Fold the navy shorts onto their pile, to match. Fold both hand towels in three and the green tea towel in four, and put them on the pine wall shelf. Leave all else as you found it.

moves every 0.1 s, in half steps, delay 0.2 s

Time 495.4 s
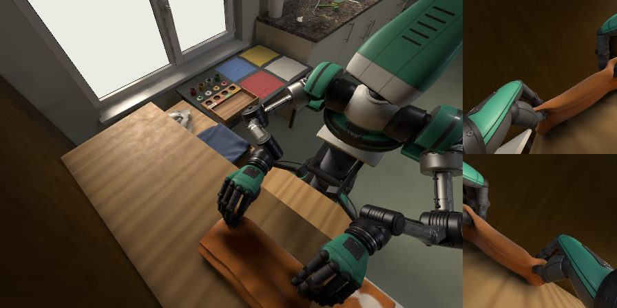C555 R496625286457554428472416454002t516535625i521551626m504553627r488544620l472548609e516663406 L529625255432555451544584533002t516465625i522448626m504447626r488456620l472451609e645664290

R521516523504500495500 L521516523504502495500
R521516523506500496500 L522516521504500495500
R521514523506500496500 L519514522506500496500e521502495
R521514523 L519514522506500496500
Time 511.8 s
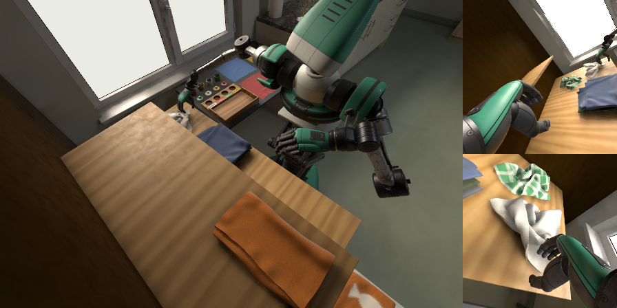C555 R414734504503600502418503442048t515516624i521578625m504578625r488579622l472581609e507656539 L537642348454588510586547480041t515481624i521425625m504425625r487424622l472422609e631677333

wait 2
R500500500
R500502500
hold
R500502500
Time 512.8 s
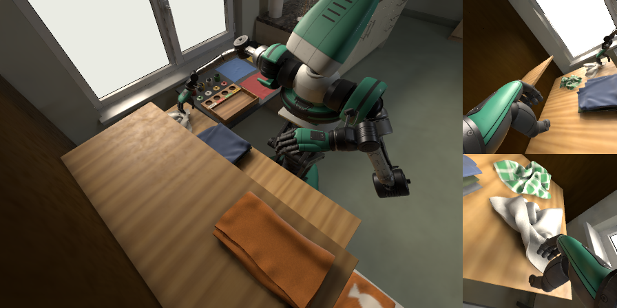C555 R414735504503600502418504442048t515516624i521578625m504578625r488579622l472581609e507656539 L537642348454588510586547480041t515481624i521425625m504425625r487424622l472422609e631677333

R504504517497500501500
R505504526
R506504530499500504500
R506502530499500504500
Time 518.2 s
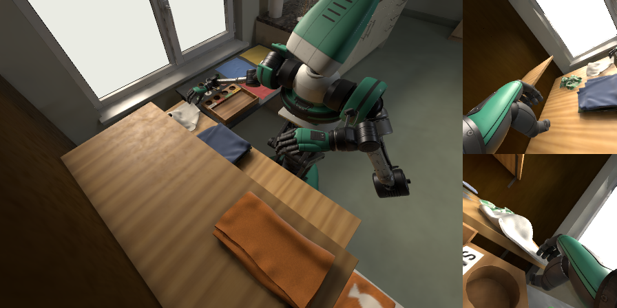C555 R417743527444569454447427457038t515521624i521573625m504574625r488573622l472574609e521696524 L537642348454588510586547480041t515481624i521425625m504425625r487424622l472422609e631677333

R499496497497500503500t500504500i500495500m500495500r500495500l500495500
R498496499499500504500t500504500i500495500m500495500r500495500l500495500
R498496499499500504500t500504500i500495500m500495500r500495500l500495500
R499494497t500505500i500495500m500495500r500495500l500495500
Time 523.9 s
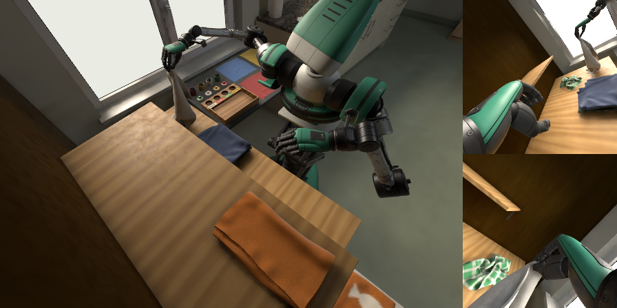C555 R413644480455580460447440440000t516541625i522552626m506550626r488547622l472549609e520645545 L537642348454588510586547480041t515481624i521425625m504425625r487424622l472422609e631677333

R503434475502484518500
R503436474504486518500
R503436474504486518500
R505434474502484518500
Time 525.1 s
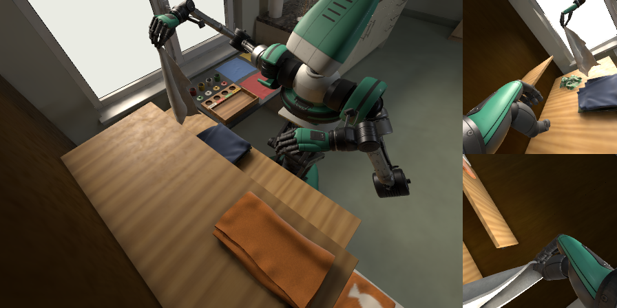C555 R417606463443563448493433426000t516541625i522552626m506550626r488547622l472549609e500645536 L537642348454588510586547480041t515481624i521425625m504425625r487424622l472422609e631677333

R525458460507482522500
R531460456506484524500
R535460453506484524500
R538462450506482524500
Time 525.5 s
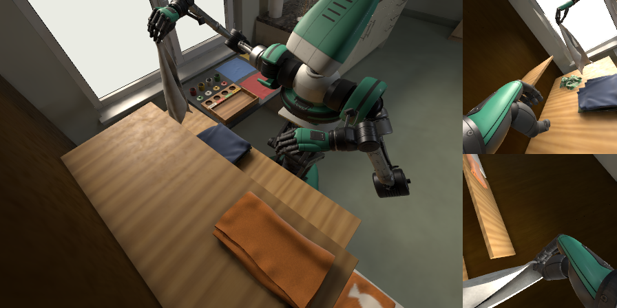C555 R421598455440557444513437423000t516541625i522552626m506549626r488547622l472549609e495643532 L537642348454588510586547480041t515481624i521425625m504425625r487424622l472422609e631677333

R540466451509482522500
R542472452509484522500
R544476452506484524500
R545484455506482524500t506544472
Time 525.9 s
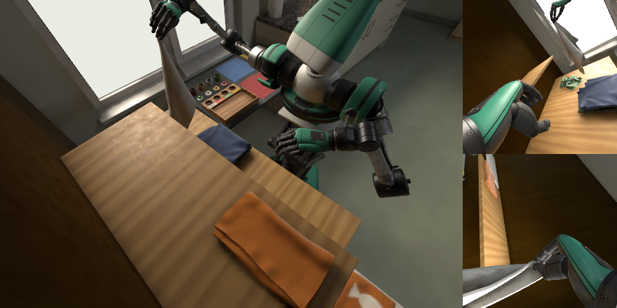C555 R430590443438549439533446423000t516541624i522552626m506549625r488547622l472549609e489642528 L537642348454588510586547480041t515481624i521425625m504425625r487424622l472422609e631677333

R546488457506482524500
R548492458508482524500
R548494458508482524500
R548496458509482522500
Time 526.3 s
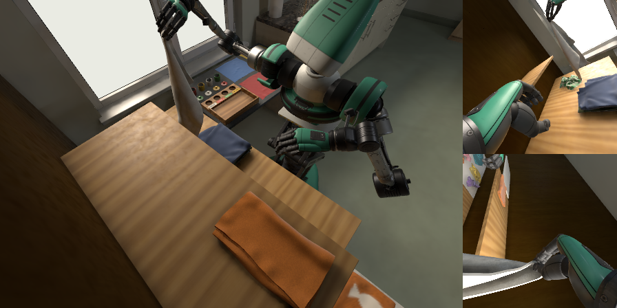C555 R439587435438543434549456425000t516541624i522552626m506549625r488547622l472549609e486641525 L537642348454588510586547480041t515481624i521425625m504425625r487424622l472422609e631677333

R548496458507482522500
R548496456506480524500
R548496458508482524500
R548498456508482524500
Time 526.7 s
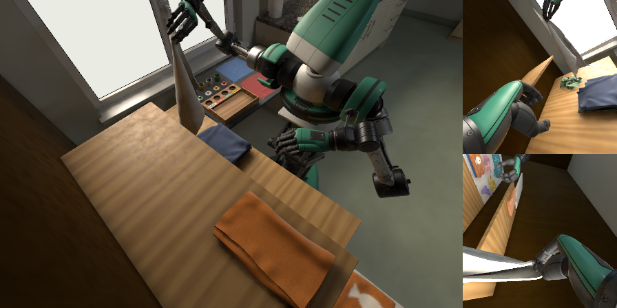C555 R448586426440536429564469430000t516541624i522552626m506549625r488547622l472549609e484640522 L537642348454588510586547480041t515481624i521425625m504425625r487424622l472422609e631677333

R548498456509482522500
R549500454509482522500
R551498455506482524500
R547498460507484522500
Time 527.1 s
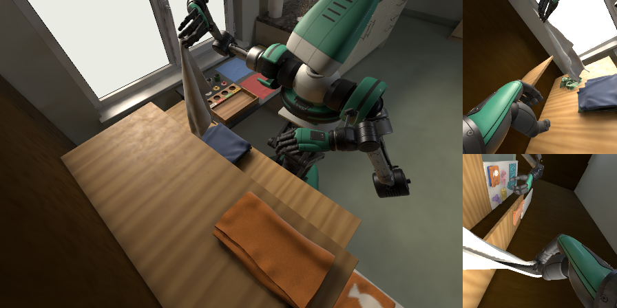C555 R459586416443531424576485437000t516541624i522552626m506549625r488547622l472549609e479638516 L537642348454588510586547480041t515481624i521425625m504425625r487424622l472422609e631677333

R541500464506486519500
R531500473505488515500e491488479
R520500480503492510500
R512498492500496504500
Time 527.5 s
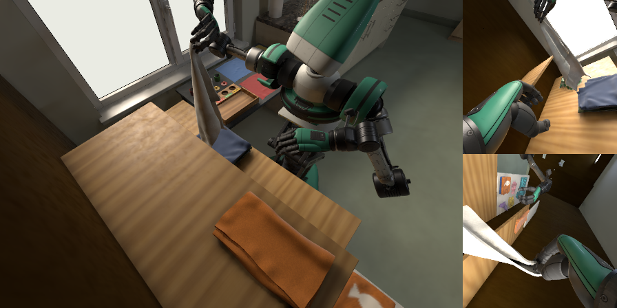C555 R467586409447527420583498444000t516541624i522552626m506549625r488547622l472549609e476636510 L537642348454588510586547480041t515481624i521425625m504425625r487424622l472422609e631677333

hold
hold
hold
hold
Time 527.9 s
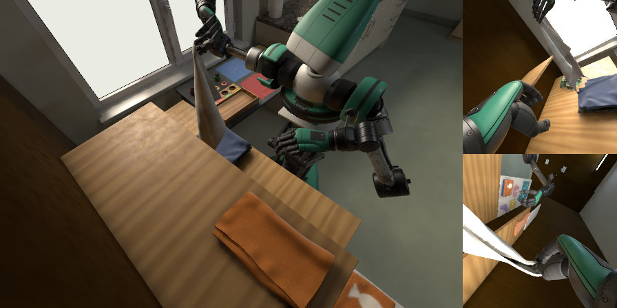C555 R469585407448526419584500446000t516541624i522552626m506549625r488547622l472549609e476635510 L537642348454588510586547480041t515481624i521425625m504425625r487424622l472422609e631677334

hold
hold
hold
hold
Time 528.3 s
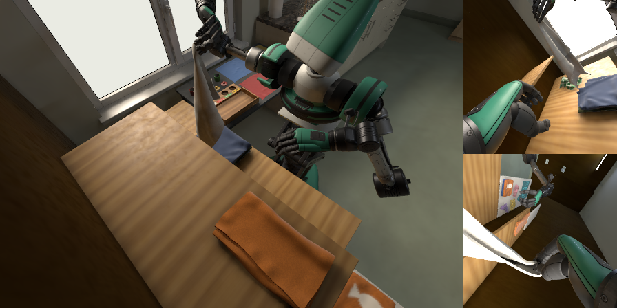C555 R469585407448526419584500446000t516541624i522552626m506549625r488547622l472549609e476635510 L537642348454588510586547480041t515481624i521425625m504425625r487424622l472422609e631677334

hold
hold
B496501500
B486505500
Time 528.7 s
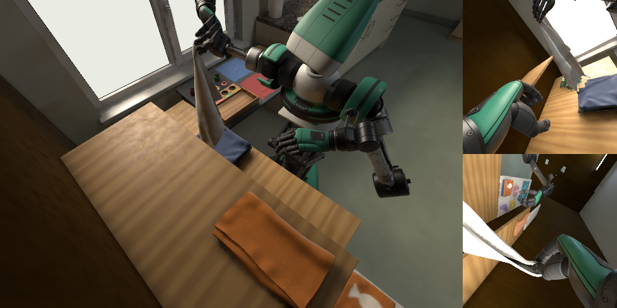C555 R469585407448526419584500446000t516541624i522552626m506549625r488547622l472549609e476635510 L537642348454588510586547480041t515481624i521425625m504425625r487424622l472422609e631677334

B473511500
B461516500
B452520500
R511494504 B445522500
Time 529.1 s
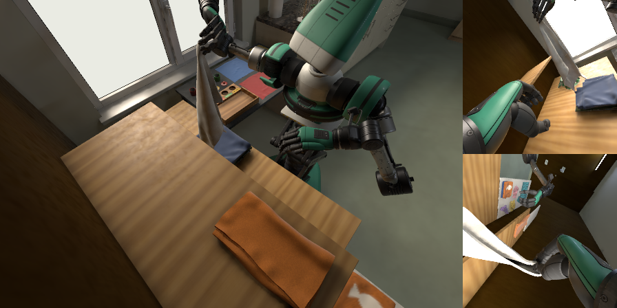C555 R476586411448526419584500446000t516541624i522552626m506549625r488547622l472549609e485635514 L545643352454588510586547480041t515481624i521425625m504425625r487424622l472422609e641677338

B441524500
B440524500
B443524500
B448521500
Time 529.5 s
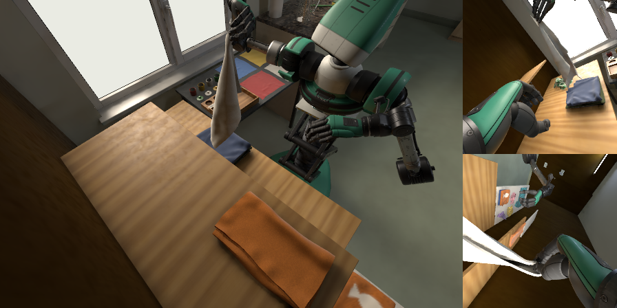C555 R500585422448526419584500446000t516541624i522552626m506549625r488547622l472549609e508635525 L569642363454588510586547480041t515481624i521425625m504425625r487424622l472422609e663677349

B456518500
B467513500
B481508500
hold
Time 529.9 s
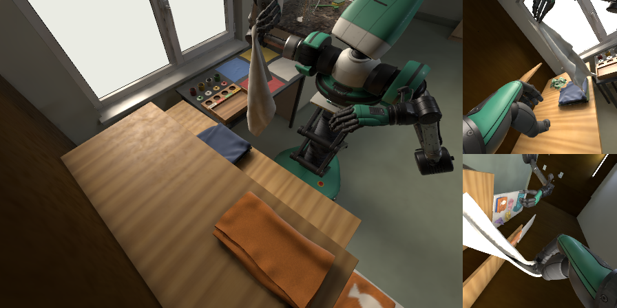C555 R520585431448525419584500446000t516541624i522552626m506549625r488547622l472549609e525635533 L588642372453588510586548480041t515481624i521425625m504425625r487424622l472422609e681677357

hold
hold
hold
hold
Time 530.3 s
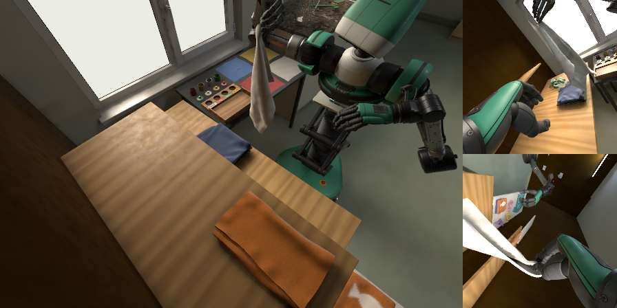C555 R519586431448526419584500446000t516541624i522552626m506549625r488547622l472549609e527635534 L588643372454588510586547480041t515481624i521425625m504425625r487424622l472422609e683677358

hold
hold
hold
hold
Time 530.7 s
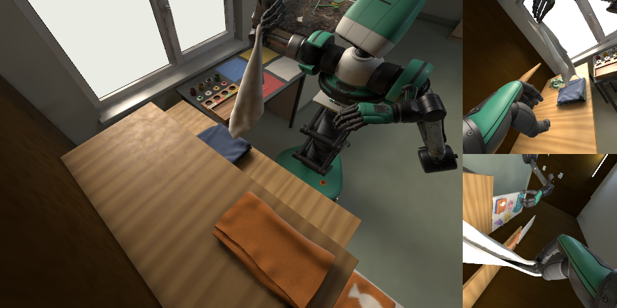C555 R520585432448526419584500446000t516541624i522552626m506549625r488547622l472549609e527635534 L589642372454588510586547480041t515481624i521425625m504425625r487424622l472422609e683677358

hold
hold
hold
hold
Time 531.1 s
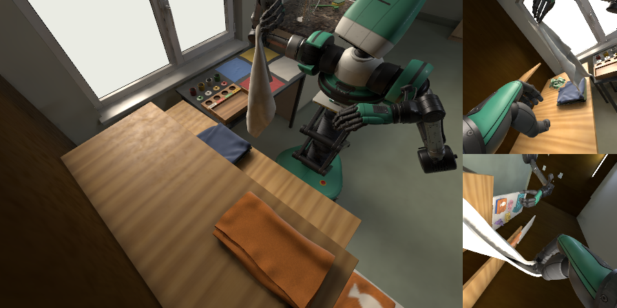C555 R520585432448526419584500446000t516541624i522552626m506549625r488547622l472549609e527635534 L589642372454588510586547480041t515481624i521425625m504425625r487424622l472422609e683677358

hold
hold
hold
hold
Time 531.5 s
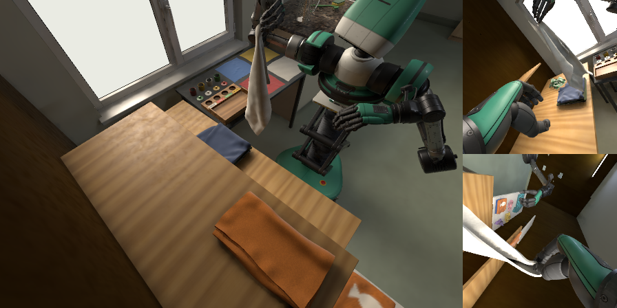C555 R520585431448526419584500446000t516541624i522552626m506549625r488547622l472549609e527635534 L589642372454588510586547480041t515481624i521425625m504425625r487424622l472422609e683677358

hold
hold
hold
hold
